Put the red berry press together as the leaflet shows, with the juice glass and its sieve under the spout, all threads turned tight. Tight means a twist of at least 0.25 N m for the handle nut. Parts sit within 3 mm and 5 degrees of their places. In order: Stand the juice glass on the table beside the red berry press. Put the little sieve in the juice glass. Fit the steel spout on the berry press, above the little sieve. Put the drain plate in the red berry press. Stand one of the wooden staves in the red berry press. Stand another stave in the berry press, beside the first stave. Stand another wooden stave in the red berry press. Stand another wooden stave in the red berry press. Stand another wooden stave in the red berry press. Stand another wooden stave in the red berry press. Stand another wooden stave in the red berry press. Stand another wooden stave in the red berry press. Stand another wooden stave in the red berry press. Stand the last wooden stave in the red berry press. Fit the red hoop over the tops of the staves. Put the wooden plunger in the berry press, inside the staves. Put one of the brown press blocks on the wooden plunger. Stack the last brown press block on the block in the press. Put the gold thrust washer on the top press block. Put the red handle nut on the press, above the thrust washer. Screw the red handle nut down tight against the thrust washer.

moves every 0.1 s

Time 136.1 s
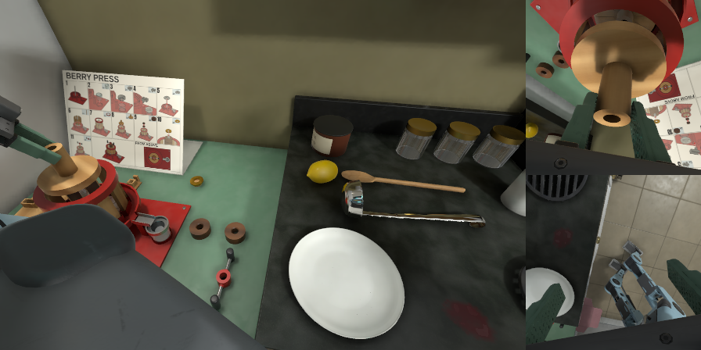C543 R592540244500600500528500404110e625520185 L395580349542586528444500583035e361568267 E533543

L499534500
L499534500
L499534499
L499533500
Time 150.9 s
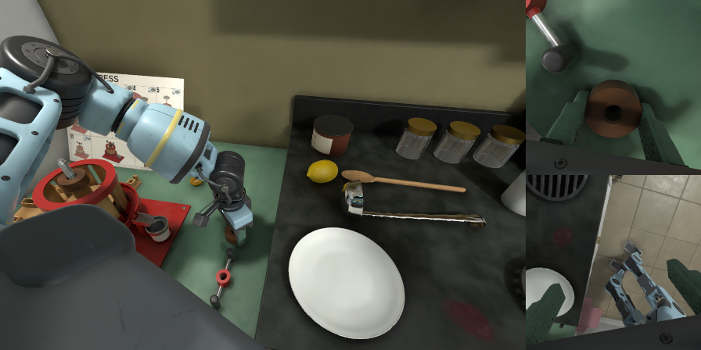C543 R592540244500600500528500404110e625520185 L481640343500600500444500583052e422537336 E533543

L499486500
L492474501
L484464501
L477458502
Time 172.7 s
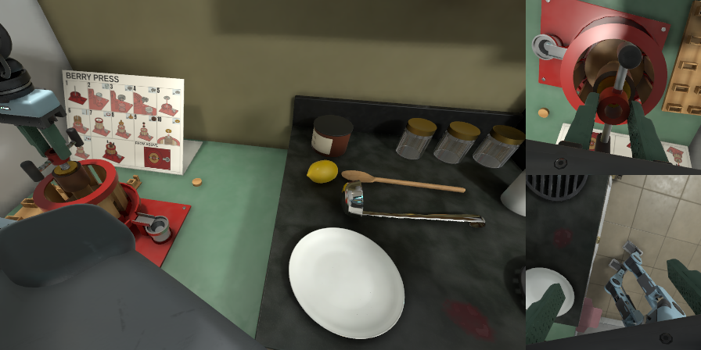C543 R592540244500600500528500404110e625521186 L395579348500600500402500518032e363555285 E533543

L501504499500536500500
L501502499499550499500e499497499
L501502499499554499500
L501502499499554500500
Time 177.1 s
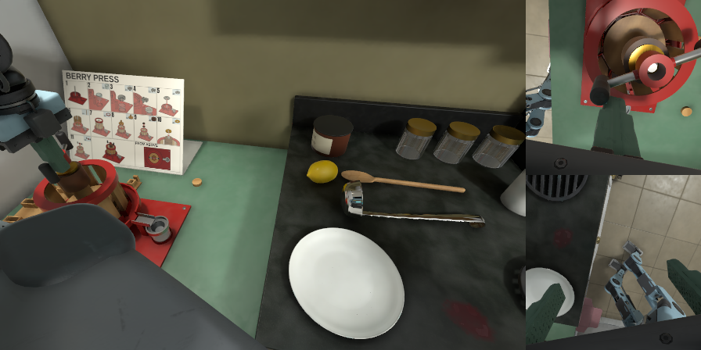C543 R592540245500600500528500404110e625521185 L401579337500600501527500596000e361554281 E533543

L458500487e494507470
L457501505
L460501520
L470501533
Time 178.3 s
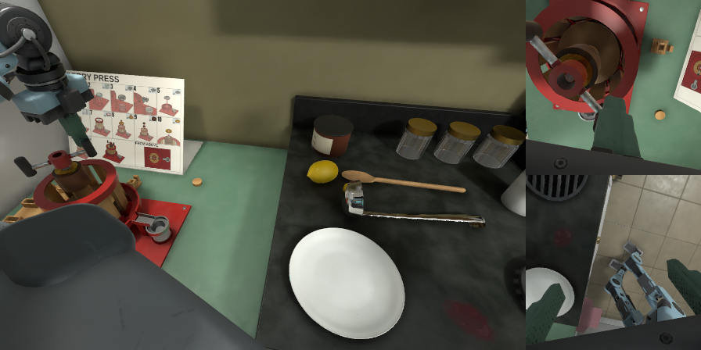C543 R592540244500600500528500404110e625521185 L404579357499600500528500596000e367549295 E533543

L524500462
L510500457
L492500457499500499500e486510466
L476500463e486510462
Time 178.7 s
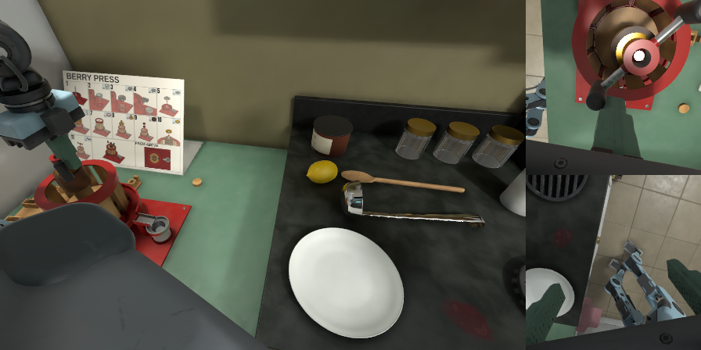C543 R592541245500600500528500404110e625521186 L405580340500600501529499596000e363554285 E533543

L464501474499501499500e489511464
L457501488e493510473
L457499505e497503485
L461501521
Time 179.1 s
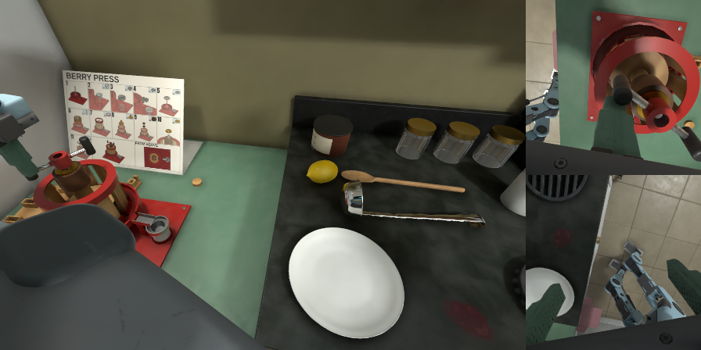C543 R592540244500600500528500404110e625521186 L387579338501600500529500596000e359556273 E533543

L470502533500500501500
L485502540
L500501544
L517500541
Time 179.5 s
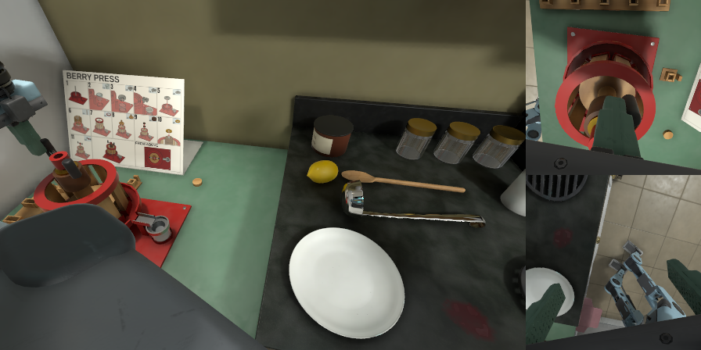C543 R592540244500600500528500404110e625521186 L383580355501600499529500596000e362552284 E533543

L530500532
L539500518501501501500
L544501505
L542501487
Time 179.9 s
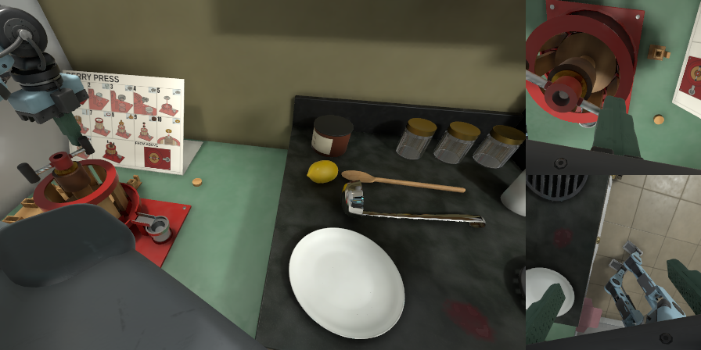C543 R592540244500600500528500404110e625521185 L401580360499600500530500595000e367549295 E533543

L535500472
L522500462500500499500
L509500457
L491500458e486510466
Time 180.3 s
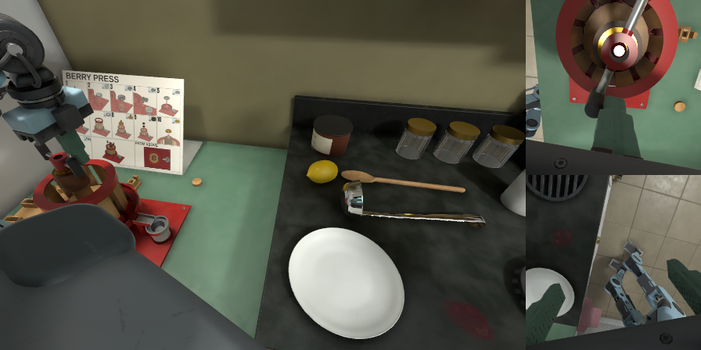C543 R592540245500600500528500404110e625521185 L408580344500600501530499595000e364552289 E533543

L476500463e486509461
L464501474e489510463
L458501488e495508471
L457500506499501500500
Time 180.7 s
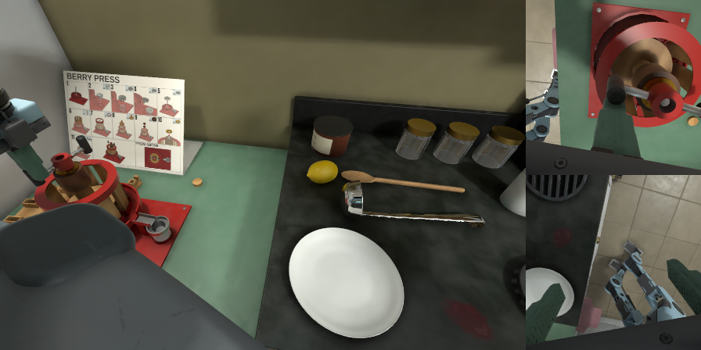C543 R592541245500600500528500404110e625521186 L392581336500600500531500595000e359556273 E533543

L461501520
L471501533
L483501541
L501501543
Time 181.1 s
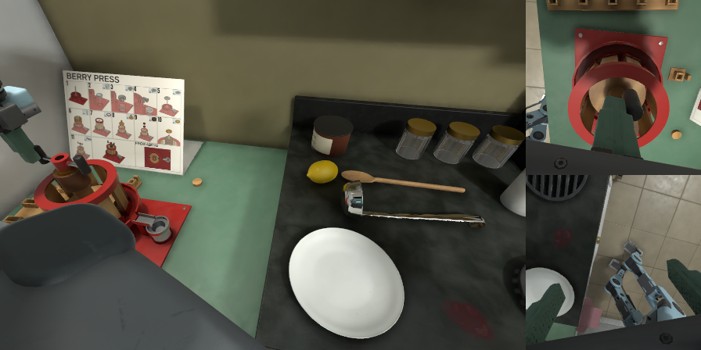C543 R592540245500600500528500404110e625521186 L382581350501600499531500595000e361554280 E533543

L515501541
L522500530
L522500519501500501500
L519501510
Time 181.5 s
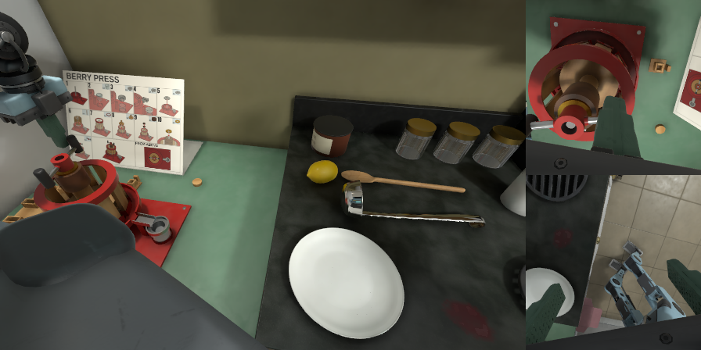C543 R592540245500600500528500404110e625521185 L391581362500600500531500595000e365550292 E533543

L517500505
L516500502
L514500500
L509500500
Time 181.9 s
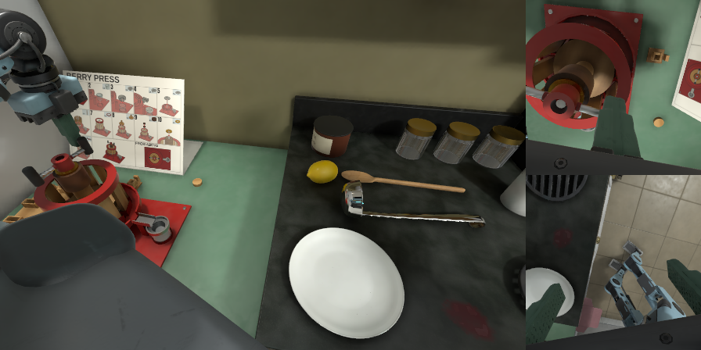C543 R592540245500600500528500404110e625521186 L397581362500600500531500595000e367549295 E533543

hold
hold
hold
L504500499
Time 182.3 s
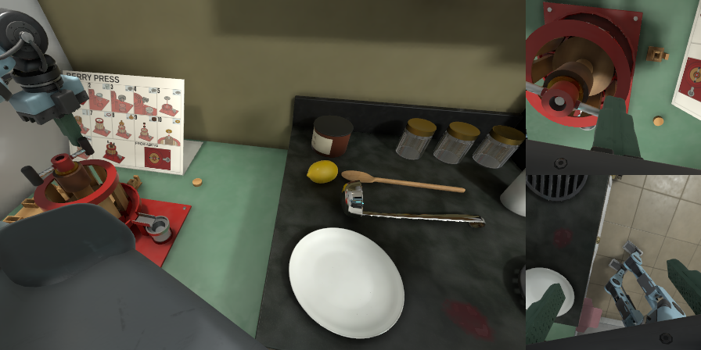C543 R592540245500600500528500404110e625521186 L397581362500600500531500595000e367549295 E533543

L507500498
L506500498
hold
hold
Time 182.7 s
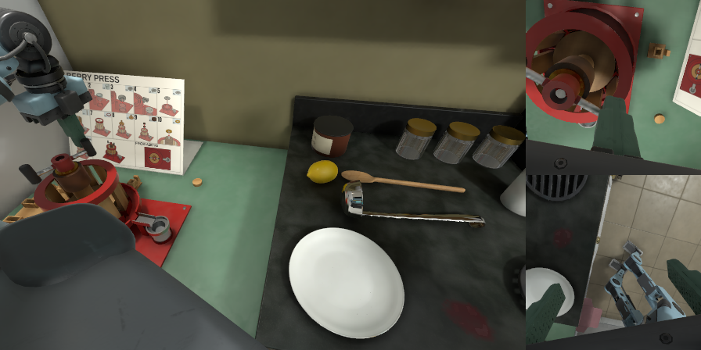C543 R592540245500600500528500404110e625521186 L399581362500600500531500595000e367549296 E533543

hold
L504500499
L508500497
hold
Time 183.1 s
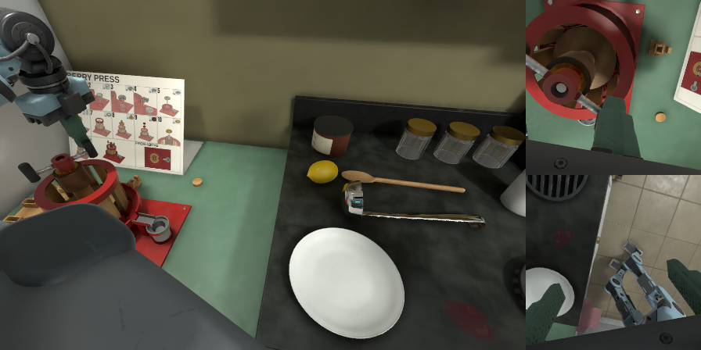C543 R592540245500600500528500404110e625521186 L401581361500600500531500595000e367549296 E533543

hold
hold
L504500498
L507500496
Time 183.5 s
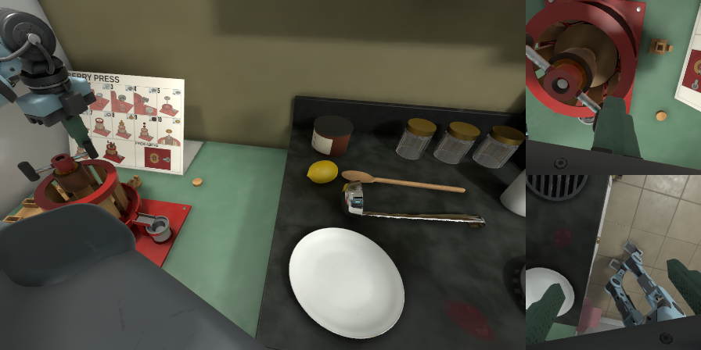C543 R592540245500600500528500404110e625521186 L402581360500600500531500595000e367549296 E533543

L506500497
hold
hold
hold
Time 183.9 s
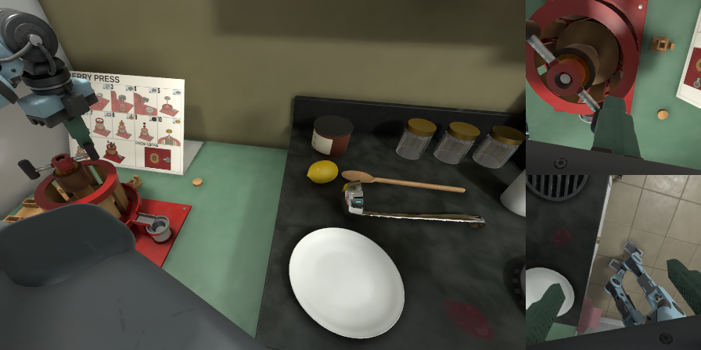C543 R592540245500600500528500404110e625521186 L403581360500600500531500595000e367549296 E533543

L504500498
L507500496
L506500497
hold
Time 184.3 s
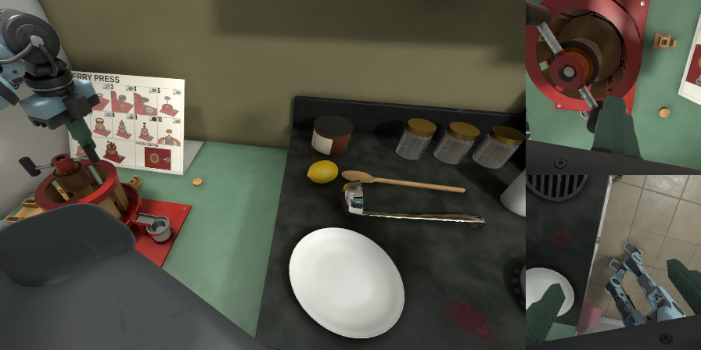C543 R592540245500600500528500404110e625521186 L405581359500600500531500595000e367549296 E533543

hold
hold
hold
hold
L503500497
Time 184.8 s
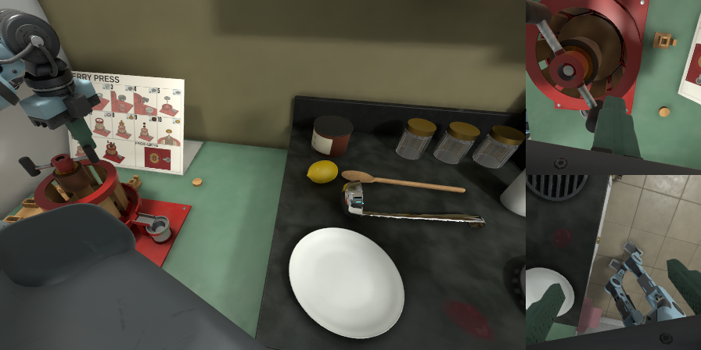C543 R592540245500600500528500404110e625521186 L405581358500600500531500595000e367549295 E533543

L505500494
L504500495
hold
hold
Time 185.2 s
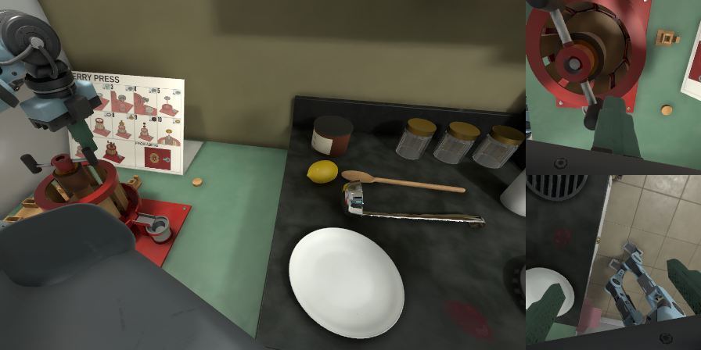C543 R592540245500600500528500404110e625521186 L406581357500600500531500595000e367549295 E533543

hold
L502500496
L504499493
L503499495
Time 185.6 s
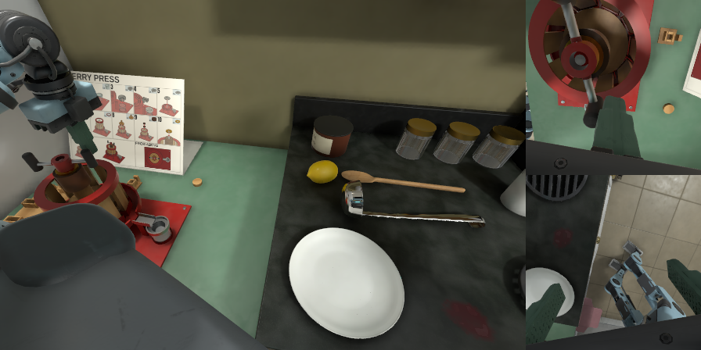C543 R592540245500600500528500404110e625521186 L407581355500600500531500595000e367549294 E533543

hold
hold
L502500496
L504500493
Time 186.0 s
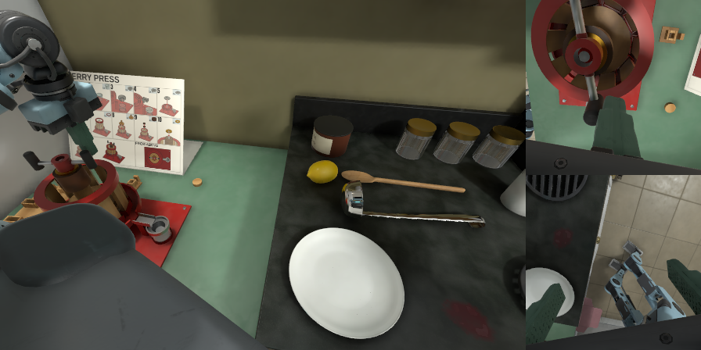C543 R592540245500600500528500404110e625521185 L408581354500600500531500595000e366550294 E533543

L503500494
hold
hold
hold
